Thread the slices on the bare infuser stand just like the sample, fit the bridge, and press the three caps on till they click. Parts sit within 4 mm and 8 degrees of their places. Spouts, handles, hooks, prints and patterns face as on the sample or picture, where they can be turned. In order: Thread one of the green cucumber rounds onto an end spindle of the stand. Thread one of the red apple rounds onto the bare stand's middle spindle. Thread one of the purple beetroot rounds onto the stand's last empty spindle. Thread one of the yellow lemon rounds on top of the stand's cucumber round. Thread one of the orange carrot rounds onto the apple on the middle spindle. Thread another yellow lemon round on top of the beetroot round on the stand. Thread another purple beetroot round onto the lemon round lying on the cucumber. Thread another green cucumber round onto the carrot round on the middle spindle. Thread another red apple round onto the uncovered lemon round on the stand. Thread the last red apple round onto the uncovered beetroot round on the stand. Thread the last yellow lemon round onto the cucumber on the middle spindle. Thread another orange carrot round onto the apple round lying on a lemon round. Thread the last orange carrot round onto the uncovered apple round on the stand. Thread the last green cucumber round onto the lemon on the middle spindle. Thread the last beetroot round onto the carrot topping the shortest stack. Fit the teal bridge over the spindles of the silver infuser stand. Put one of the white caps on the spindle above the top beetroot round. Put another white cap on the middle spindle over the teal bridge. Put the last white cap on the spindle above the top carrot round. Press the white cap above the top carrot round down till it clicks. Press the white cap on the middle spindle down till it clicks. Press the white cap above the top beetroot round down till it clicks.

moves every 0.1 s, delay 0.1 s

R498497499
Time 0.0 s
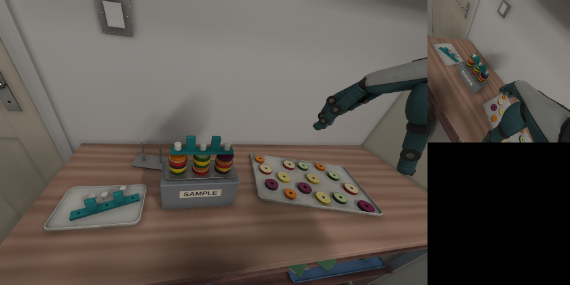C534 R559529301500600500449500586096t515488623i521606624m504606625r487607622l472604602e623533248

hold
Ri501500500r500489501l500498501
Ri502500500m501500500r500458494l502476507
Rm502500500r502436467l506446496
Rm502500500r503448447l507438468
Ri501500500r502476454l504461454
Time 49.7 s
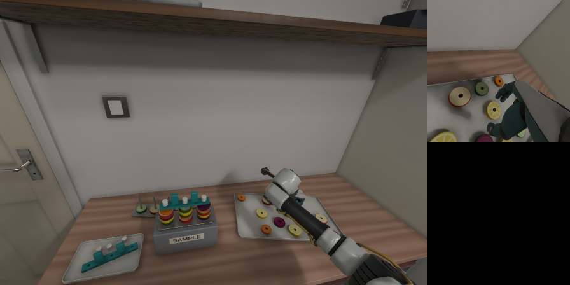C526 R587643384500600499579500562054t515512625i524582626m506582625r490540566l478539559e594603292

hold
hold
hold
R499502498
R498507498
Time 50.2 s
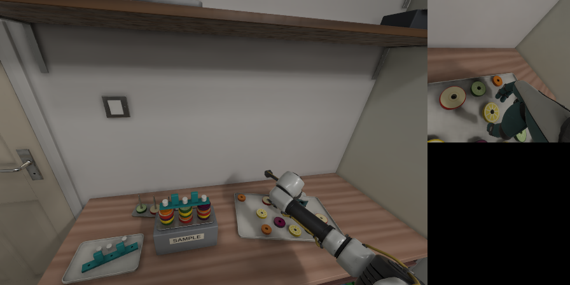C526 R590645384500600500579500561054t515512625i524582626m506582625r490540566l478539559e595602291

R498511499
R499511499
R499507499
hold
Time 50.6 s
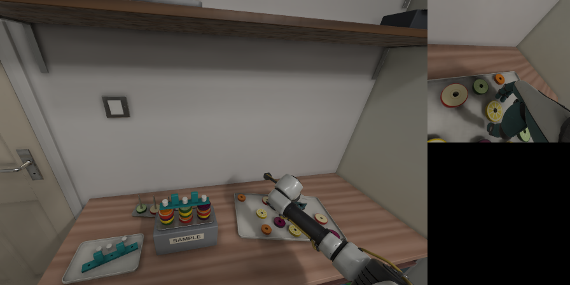C526 R590649384500600500579500561054t515512625i524582626m506582625r490540566l478539559e593606290

hold
hold
R500499499t500505500i500495500m500495500
R500500499
Ri500495500m500495500
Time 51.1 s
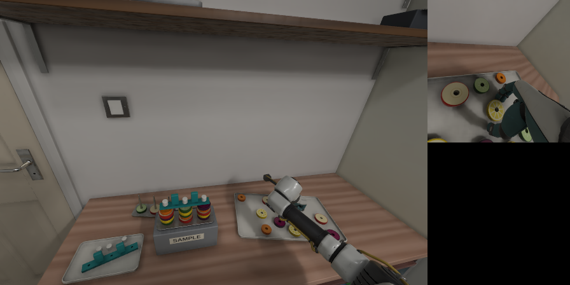C526 R590650384500600500579500561053t515513625i524581626m506581625r490540566l478539559e593606290

Rt500504500i500495500m500495500
Rt500504500i500495500m500495500
R499497499t500504500i500494500m500495500
R499491499t500501500i500499500m500499500
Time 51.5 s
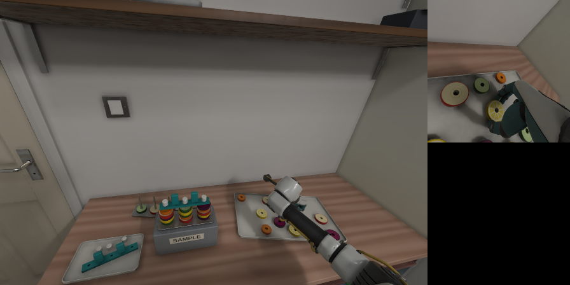C526 R590651384500600500579500561043t515517625i524575626m506575625r490540566l478539559e593607290

R498482499t500506499i499498499m500498499r500500499
R491470500500498500500t501511498i499496499m500497499r500500497l501501498
R481464501500496500500t501513498i499495499m500495499
R464466503500492501500t501511498i499494499m500495498r500500497l501501497
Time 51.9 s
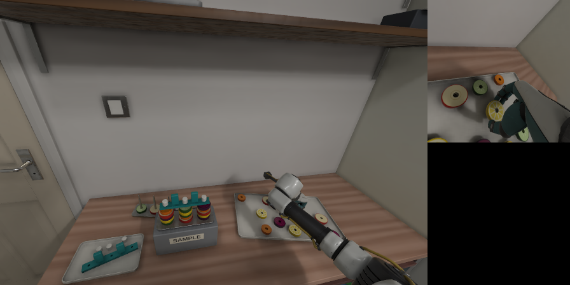C526 R589646384500600500579500562040t515518625i524574625m506574625r490540565l479539559e594604291

R450475503500489501500t500511498i499492499m500493498r500500497
R440481503500486500500r500500497l500500498
R438483502500486500500i500493499r500500497l500500498
R440483502500486500500
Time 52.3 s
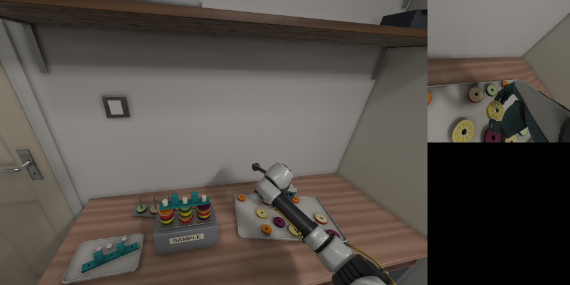C526 R575636386499600500572501570039t515519624i523573625m506573625r490540562l479540556e585610295

R440483501500485500500t501512498r500500497l500501498
R441482500500485500500
R441482500500486500500
R441482500500486500500r500501498l500501498
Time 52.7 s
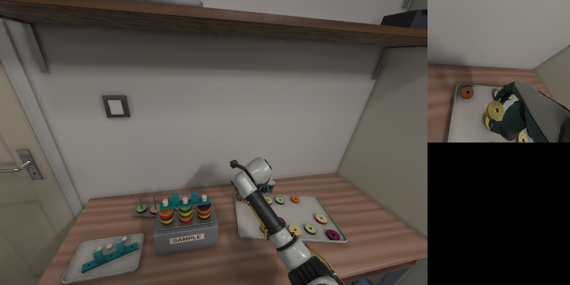C526 R550629386500600500555500584038t515519624i524572625m507573625r491540558l479541553e563620300

R441482500500486500500
R440482501500486500500
R440482501500486501500t502512498r499502499
R440484501500486501500
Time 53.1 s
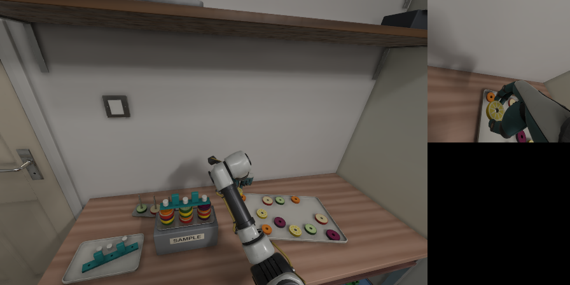C526 R528623387500600499539501592038t515519624i524572625m507573625r491541557l478542551e540622304

R440485500501486500500
R439487500501486500500
R439488500501486500500
R440489501500486501500
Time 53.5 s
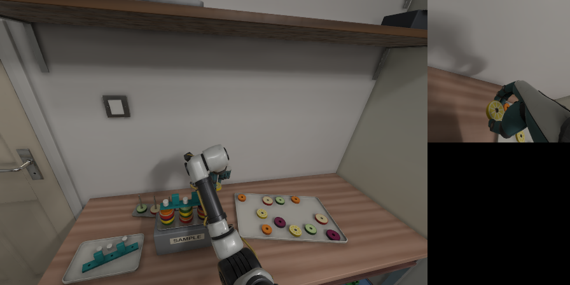C526 R508619388500600499524500597038t515519624i524572625m507572625r490542556l478542551e519618304

R439491501500486501500
R439493500500486500500
R438496499501485500500
R438498499501485500500
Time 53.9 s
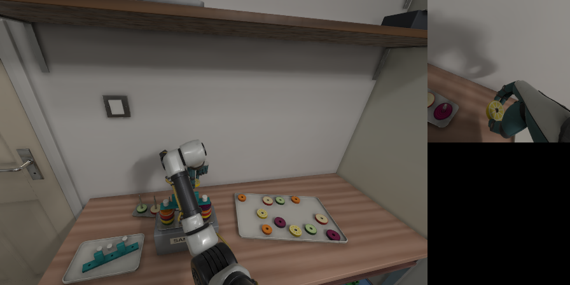C526 R482615388500600499503501600038t515519624i524572625m507572625r490542556l478542551e504611303

R439501498501485501500
R440503497500485501500
R439505495500485501500
R440508494500485500500
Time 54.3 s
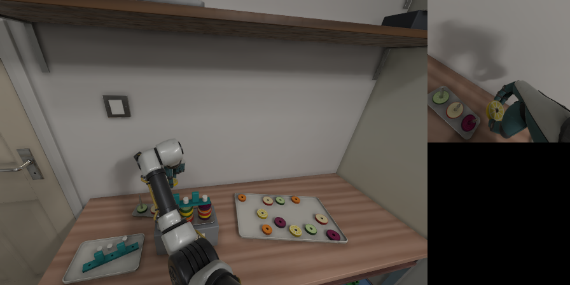C526 R459616388500600499483501599038t515519624i524572625m507572625r490542556l478542551e493604300

R441511492501484500500
R447513490501484501500
R454514489501486501500
R467512490500490501500
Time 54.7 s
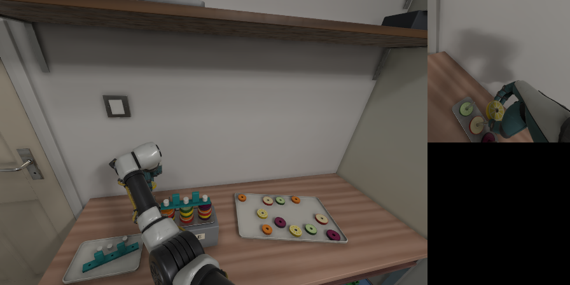C526 R439620387501600499466501594038t515519624i524572625m507572625r490542556l478542551e485596299

R479510492500493501500
R490505495
hold
hold
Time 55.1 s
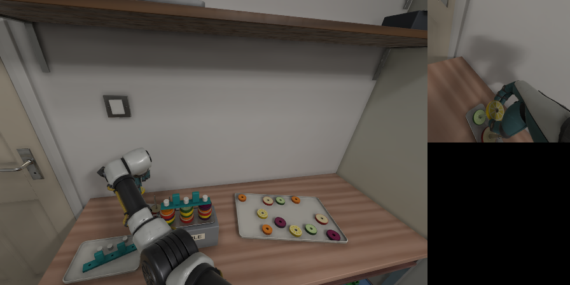C526 R428625384500600499454500589038t515519624i524572625m507572625r490542556l478542551e482594298

hold
R501504499
R501510499
R501515499
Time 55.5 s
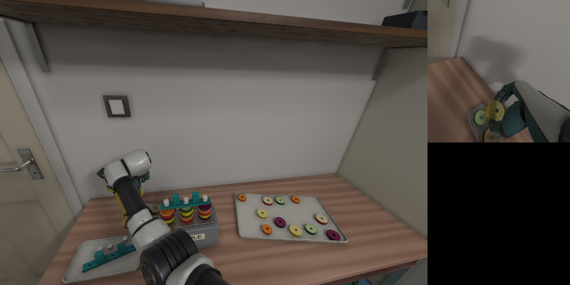C526 R427626383499600500454500589038t515519624i524572625m507572625r490542556l478542551e482594297

R500514499
R500509499
hold
hold
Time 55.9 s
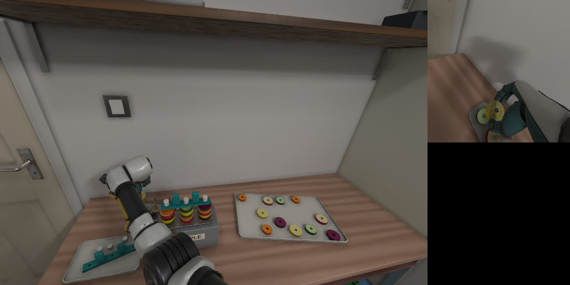C526 R427632383499600499454500589038t515519624i524572625m507572625r490542556l478542551e483596297

hold
R501501498t502517496i499492498m499493498r500501500
R501505498t502519496i499491498m499492498
R501509498t502519496i499490498m499491498
R500511499m500491498
R500516498
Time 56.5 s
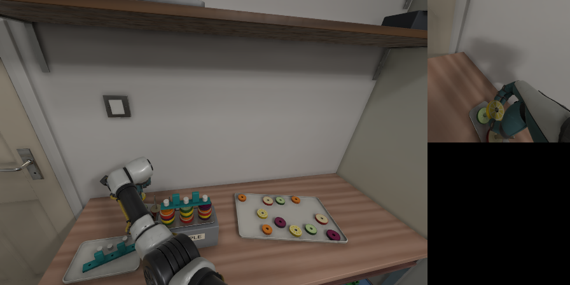C526 R427633383499600500454500589037t516520624i524573625m506572625r490543556l478542551e483597297

R500521498t501519496
R500527498500500499500
R500529498
R500525498
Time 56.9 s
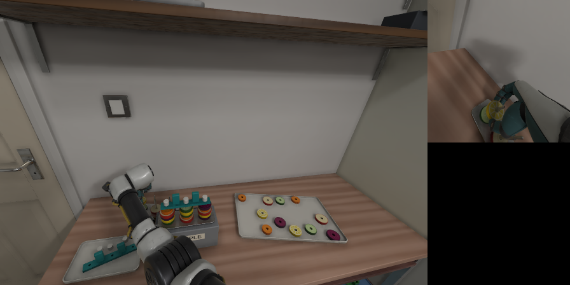C526 R427639384499600500454500589036t515520624i524572625m506572625r490543556l478542551e484598297

R500519498
R500511498
hold
hold
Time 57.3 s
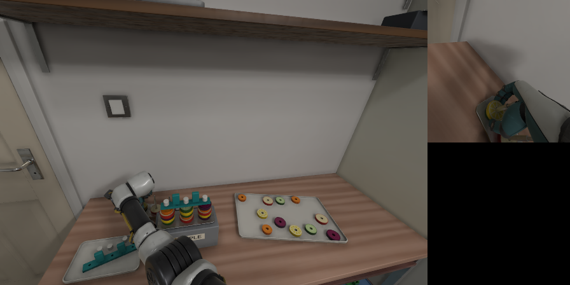C526 R427648384500600500454500589036t515520624i524572625m506571625r490543556l478542551e484598297

R501500498t502514498i499493499m500494499
R501497498t501505500i500497500m500498500
Rt500499500i500501500m500501500
R500496498t500497500i500503500m500503500
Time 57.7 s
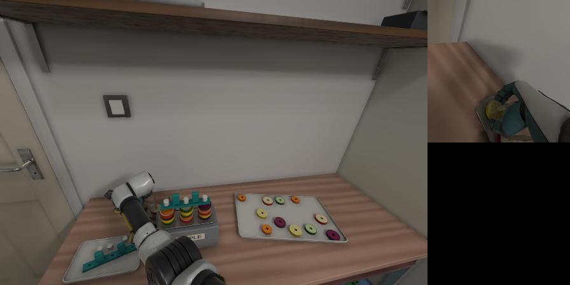C526 R427648384500600500454500589037t515520624i524572625m506572625r490543556l478542551e484598297

R500488498t500495500i500505500m500505500
R500477498t500495500i499506500m500506500r500498503l501498502
R500462499t500497500i499504500r500498506l501498503
R501453499r500499504l501498506
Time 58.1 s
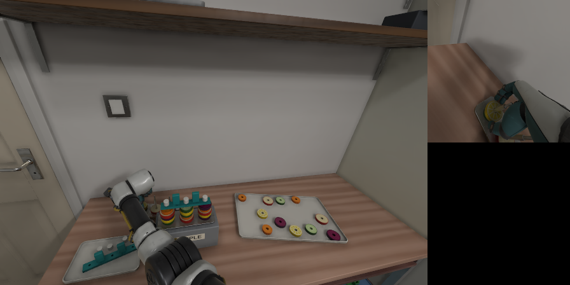C526 R427644383500600500454500589047t515515625i525577626m506577626r490542557l478541552e484598296

R504446500500501500500t500501500r500500503l500499505
R512449501500502500500r500500502
R530463504500505500500r500500502
R550480507500508500500m500499500r500500502l500500502
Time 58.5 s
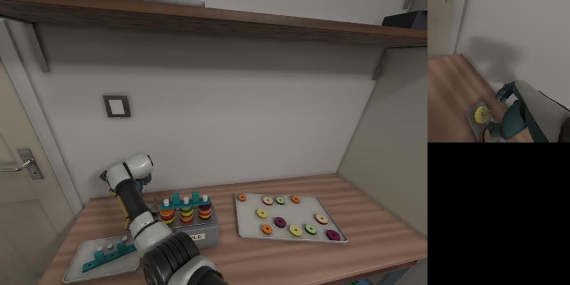C526 R429626384500600500455500589050t515515624i524579626m506579625r490541562l479539557e483595297

R561493509499510500500r500500502
R563493509500510500500r500500502
R563493507500509499500r500500502
R563492506500509499500
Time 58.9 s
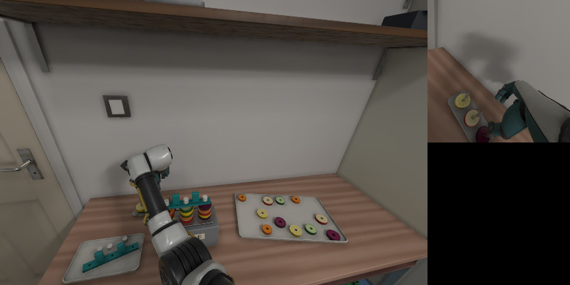C526 R450621387499600500465500594049t515515625i524579626m506579625r490541564l478539559e491604299

R563491506500509499500r500499501
R563491507499509500500
R563493508499509500500
R563495509500509500500
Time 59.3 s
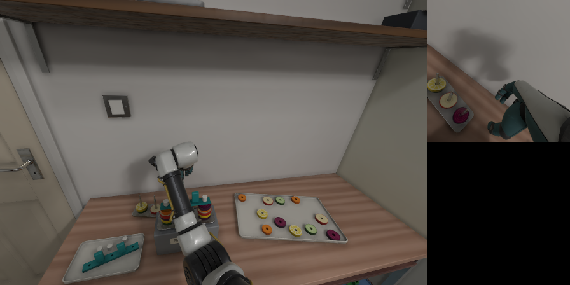C526 R474618390500600500476500597049t515515625i524579626m506579625r490540566l478539559e503611303

R563499510500510499500
R562504511500511499500
R559512513500511499500
R556520514500511500500
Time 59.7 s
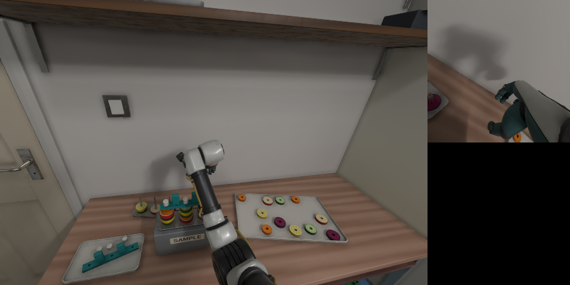C526 R497618394500600500489500599049t515515625i524579626m506579625r490540566l478539559e520614308

R554527515500511500500
R553531516500511500500
R551533515500511500500
R550533515500511500500
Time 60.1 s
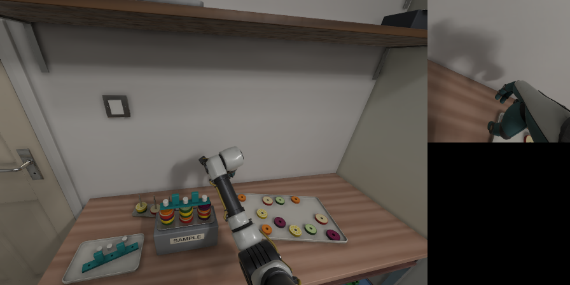C526 R518628400500600499504501600049t515515625i524579626m506579625r490540566l478539559e537617308

R546531513501510499500
R542528512501509499500
R531521509501507500500
R521515507500505500500
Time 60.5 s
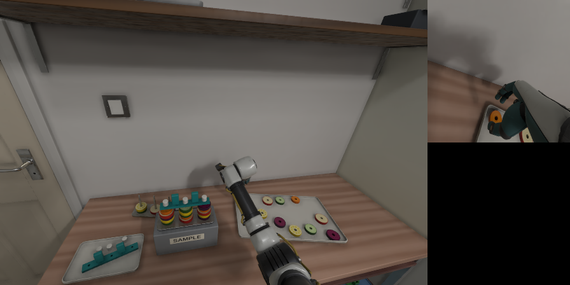C526 R536641406500600499517501599049t515515625i524579626m506579625r490540566l478539559e548617307

R509507503
hold
hold
hold
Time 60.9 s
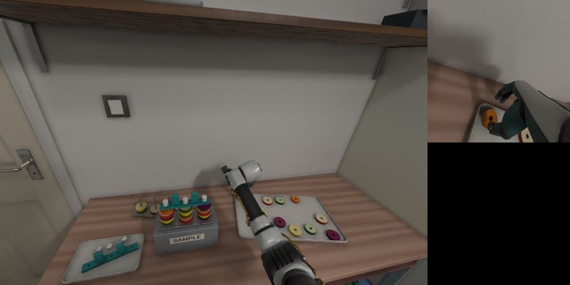C526 R542645408500600499521501598049t515515625i524579626m506579625r490540566l478539559e550616308

hold
R502501505505500499500
R503504511510500498500
R503506509511500497500
R501505503509500498500
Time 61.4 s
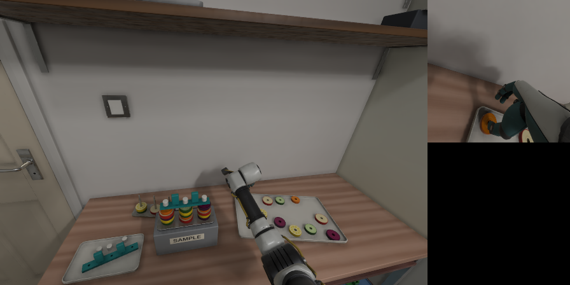C526 R542646411501600505521495598049t515515625i524579626m506579625r490540566l478539559e550617307

R499503498506500499500
R499503496
R498504492
R497504487
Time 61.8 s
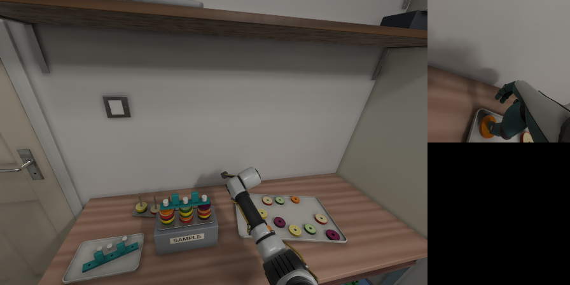C526 R543647412503599514521486597048t515516624i524579626m506579625r490540566l478539559e551620305

R496504483
R496503481t501495501
R497499486
R498495491499501500500t500492501
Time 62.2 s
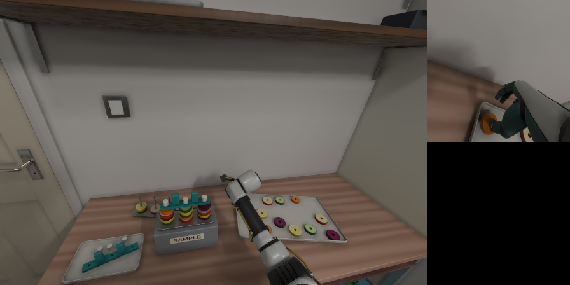C526 R541647407503599514521486597044t515520624i524579626m506579625r490540566l478539559e553622301

R498493490496500501500t500492500
R497492486493500501500t500494500
R497493482490500502500t500500499
R497496482490500502500t500503500
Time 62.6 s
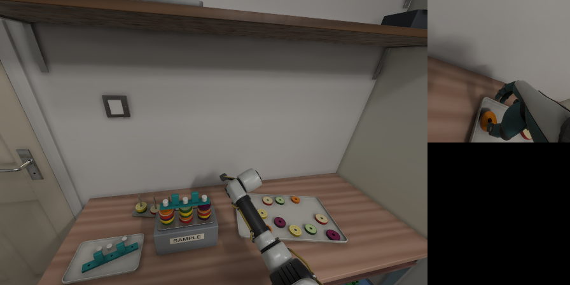C526 R541645402502600508521492597053t515511625i524579626m506579625r490540566l478539559e555623300

R498497487493500501500
hold
hold
hold
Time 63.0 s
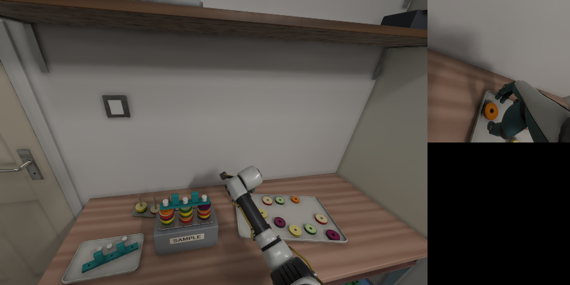C526 R540645398500600500521500598049t516515625i524579626m506579625r490540566l478539559e555622301

R498503499t500501500i500499500m500499500
R497507500
R498511500
R499511500
R500507498
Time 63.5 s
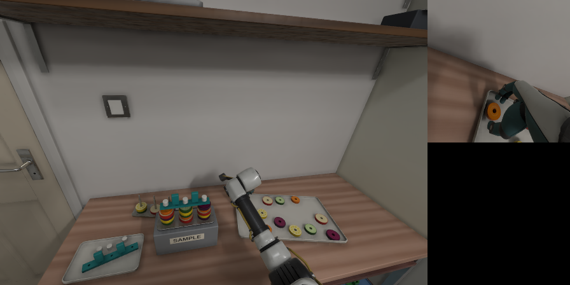C526 R539648399500600500521500598048t516515625i524579626m506578625r490540566l478539559e554623300

hold
hold
R500498499
hold
R500499499t499505500i500495500m500495500
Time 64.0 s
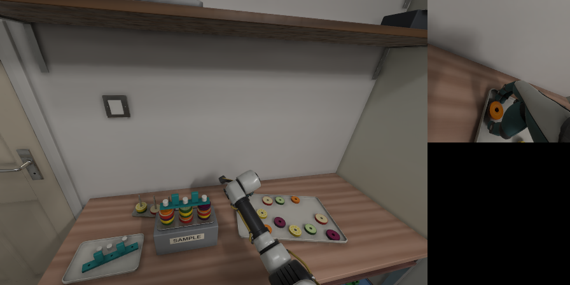C526 R539650399500600500521500598048t516515625i524578626m506578625r490540566l478539559e554623300

R499500499
Ri500495500m500495500
Rt500504500i500494500m500495500
Rt500504500i500494500m500495500
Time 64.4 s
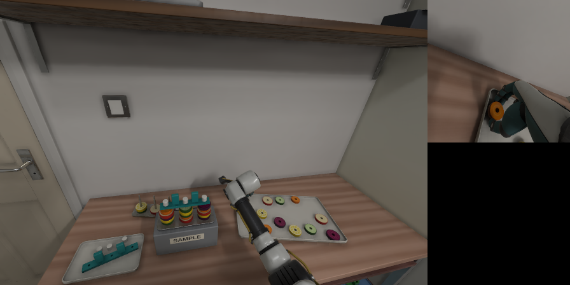C526 R539651399500600500521500598038t515520625i524573626m506573625r490540566l478539559e554623300

Rt500505500i500494500m500495500
R500494499t500501500i500499500m500499500
R500487499t501506499i500498499m500498499
R498475499t501511498i499496499m500496498r500500497l501500498
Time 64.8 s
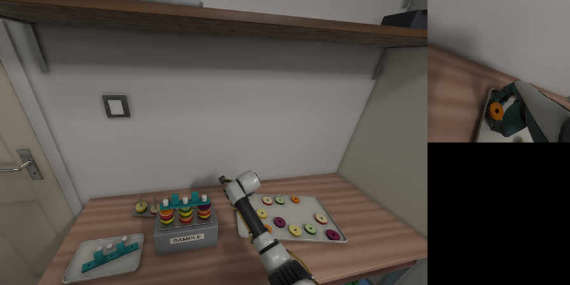C526 R539650399500600499521500598035t515520625i524570626m506571626r490540566l478539559e554623300

R493463498t501513497i499494499m500494498
R483454496500499500500i499494499r500500497l501501497
R471452493500498500500t501513497i499493498m500493498r500500497l501500497
R460456491500498500500r500500497
